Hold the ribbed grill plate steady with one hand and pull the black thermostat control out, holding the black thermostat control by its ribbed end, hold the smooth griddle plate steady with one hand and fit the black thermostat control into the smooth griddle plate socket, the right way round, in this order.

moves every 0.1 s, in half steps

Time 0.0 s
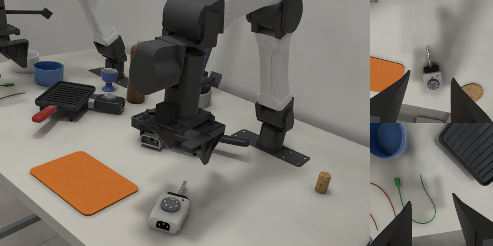C525 R399591503502600501577499436075 L511592407501600502576501435075

hold
R505500503500506500500 L498494507
R514500506499516498500 L495484518
R533502516500530494500 L485470537
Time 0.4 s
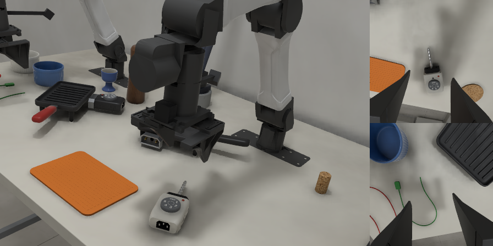C525 R400591504503600502572499431075 L510591409501600503576501435075

R550504521500546492500 L473458561499504502500
R559506527500558492500 L465460582493514506500
R564506528502566491483 L462472596489524511500
R568508529503570489500 L463484606487532512500
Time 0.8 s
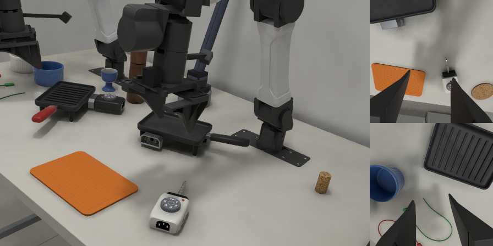C525 R411592509510600501545496411062 L504585423497600499570501428075

R573508530503572489469 L462492608487536514500
R570508528503570489500 L457498607487536514500
R563506524505564488494 L455502608488536516500
R547512518504548491500 L453506608488536518500
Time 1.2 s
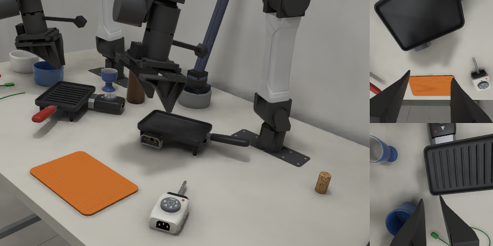C525 R426594515519598498495499400030 L494585447484598492546501411075

R523522508501524498500 L456510604490534517500
R509520504 L457514605491534519500
L455516608491534519500
R500502500498502501500 L458518609493536519500
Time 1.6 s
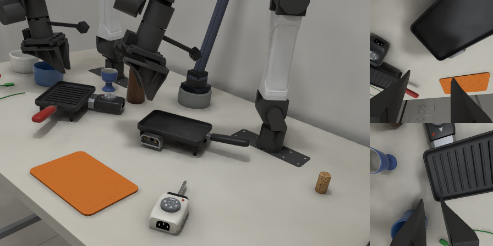C525 R428597516519598498489500401030 L485588468470595492524499403075

L461522604497534519500
L462530604499534519500
L462538602499532519500
L459542599499532519500
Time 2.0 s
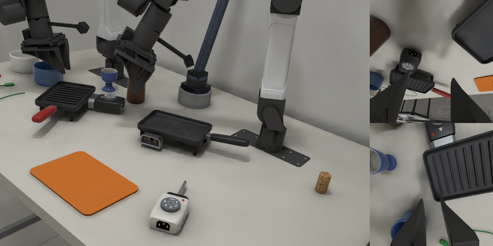C525 R428597516519598498488500401030 L477593488456590500501501400075

L461544590499530517500
L466542565499522511500
L472540535
L483532513
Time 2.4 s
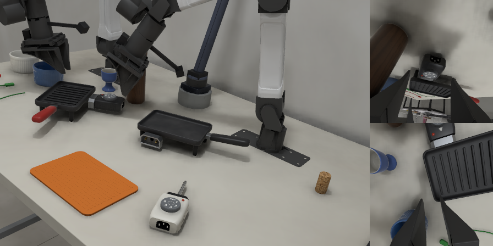C525 R428597516519598498488500401030 L470601499451587506489500401075

hold
hold
L498504501
R499500498498500501492
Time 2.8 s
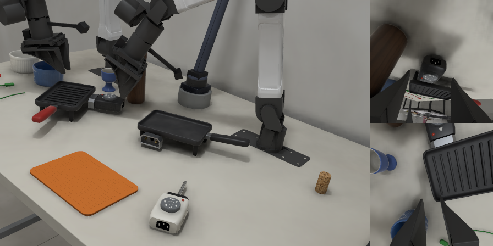C525 R428597516519598498489500401028 L470602500451587506489500401075

R499506498496498501500
R504514499492494500496
R509522502489492499500
R509524504491494498500
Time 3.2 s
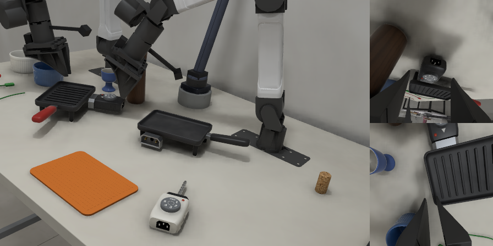C525 R429600516520598494492496400018 L470602500451587506489500401075

R507526502494496500500
R504526499
R503526497
R501524498
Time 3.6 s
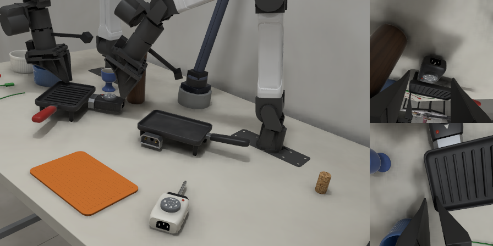C525 R430605516520598492493494400018 L470602500451587506489500401075

R501520498
hold
R504506499500500500482
hold
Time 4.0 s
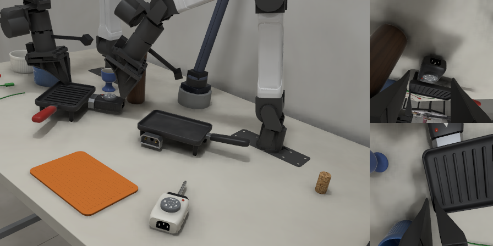C525 R430606516519598492493493400011 L470602500451587506489500401075

hold
hold
R503508503
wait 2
R497520513509500502500 L491516496496508501494
R489532522514500506500 L484530494494514500500
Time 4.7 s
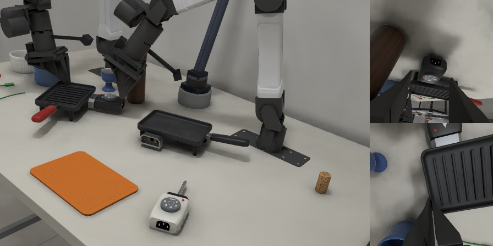C525 R429606516519598492493493400004 L469602499451587506487500401069

R486542531520498511500 L481540497495514497500
R478552541527498515500 L481544499
R471560552533498520500 L480538502
R467568559537496523500 L478532504
